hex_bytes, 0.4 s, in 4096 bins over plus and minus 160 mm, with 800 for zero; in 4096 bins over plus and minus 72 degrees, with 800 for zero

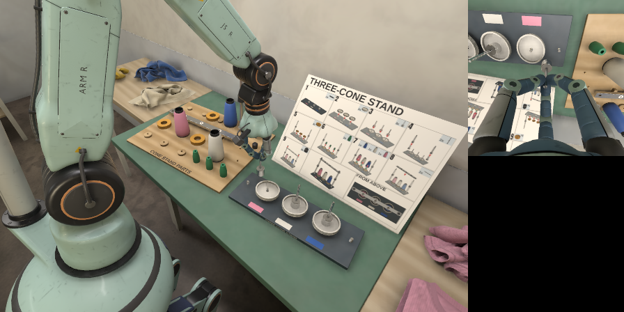R 68 484 551, 10 99 1, -41 3 91, 0, tips 0 -9 146, 7 4 146, -6 3 146. Base. Camera 1397, -1 66 75, 100 1 0

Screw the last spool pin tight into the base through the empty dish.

8155D4867806802840FFF800800800800800800800800800800800800
